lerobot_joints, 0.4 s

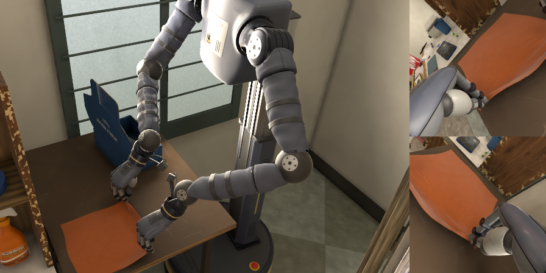R joints 38 -1 -86 68 2 -61 72, 476 119 48, 3 -2 -100, 96 26 2, 0, tips 14 44 124, 22 48 125, 5 50 127, -12 47 122, -27 49 109. L joints 12 55 -52 95 14 -34 51, 460 322 48, 2 3 -100, -99 12 -1, 0, tips 14 -45 125, 23 -48 125, 2 -48 126, -13 -47 122, -27 -49 110. Torso joints 889. Base. Camera 711 1093 1086, -37 -70 -61, -90 42 7
{"right_j1.pos": 38.3, "right_j2.pos": -1.0, "right_j3.pos": -85.6, "right_j4.pos": 67.6, "right_j5.pos": 1.7, "right_j6.pos": -60.7, "right_j7.pos": 71.7, "right_grip.pos": 0, "right_thumb_x.pos": 13.9, "right_thumb_y.pos": 43.6, "right_thumb_z.pos": 124.3, "right_index_x.pos": 22.0, "right_index_y.pos": 48.1, "right_index_z.pos": 124.8, "right_middle_x.pos": 5.2, "right_middle_y.pos": 50.4, "right_middle_z.pos": 126.8, "right_ring_x.pos": -12.3, "right_ring_y.pos": 47.3, "right_ring_z.pos": 122.0, "right_little_x.pos": -27.1, "right_little_y.pos": 48.9, "right_little_z.pos": 109.2, "left_j1.pos": 12.1, "left_j2.pos": 54.9, "left_j3.pos": -51.7, "left_j4.pos": 94.6, "left_j5.pos": 13.8, "left_j6.pos": -34.5, "left_j7.pos": 51.3, "left_grip.pos": 0, "left_thumb_x.pos": 13.6, "left_thumb_y.pos": -45.5, "left_thumb_z.pos": 124.8, "left_index_x.pos": 22.7, "left_index_y.pos": -47.9, "left_index_z.pos": 124.9, "left_middle_x.pos": 1.9, "left_middle_y.pos": -48.2, "left_middle_z.pos": 126.0, "left_ring_x.pos": -12.8, "left_ring_y.pos": -47.1, "left_ring_z.pos": 121.9, "left_little_x.pos": -27.4, "left_little_y.pos": -48.7, "left_little_z.pos": 109.6, "t1.pos": 889.2, "forward.pos": 0.0, "left.pos": 0.0, "turn_left.pos": 0.0}

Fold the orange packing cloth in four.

{"right_j1.pos": 35.9, "right_j2.pos": 0.9, "right_j3.pos": -86.2, "right_j4.pos": 72.8, "right_j5.pos": -1.0, "right_j6.pos": -63.9, "right_j7.pos": 73.3, "right_grip.pos": 0, "right_thumb_x.pos": 19.0, "right_thumb_y.pos": 72.2, "right_thumb_z.pos": 109.8, "right_index_x.pos": 19.1, "right_index_y.pos": 33.8, "right_index_z.pos": 117.8, "right_middle_x.pos": 5.0, "right_middle_y.pos": 39.5, "right_middle_z.pos": 120.6, "right_ring_x.pos": -12.3, "right_ring_y.pos": 47.2, "right_ring_z.pos": 122.0, "right_little_x.pos": -27.5, "right_little_y.pos": 49.7, "right_little_z.pos": 109.2, "left_j1.pos": 7.1, "left_j2.pos": 56.5, "left_j3.pos": -49.5, "left_j4.pos": 98.4, "left_j5.pos": 9.4, "left_j6.pos": -34.9, "left_j7.pos": 54.9, "left_grip.pos": 0, "left_thumb_x.pos": 18.6, "left_thumb_y.pos": -74.4, "left_thumb_z.pos": 110.9, "left_index_x.pos": 18.7, "left_index_y.pos": -32.4, "left_index_z.pos": 117.6, "left_middle_x.pos": 4.6, "left_middle_y.pos": -39.1, "left_middle_z.pos": 121.0, "left_ring_x.pos": -12.7, "left_ring_y.pos": -47.0, "left_ring_z.pos": 121.1, "left_little_x.pos": -27.6, "left_little_y.pos": -49.1, "left_little_z.pos": 109.6, "t1.pos": 889.2, "forward.pos": 0.0, "left.pos": 0.0, "turn_left.pos": 0.0}
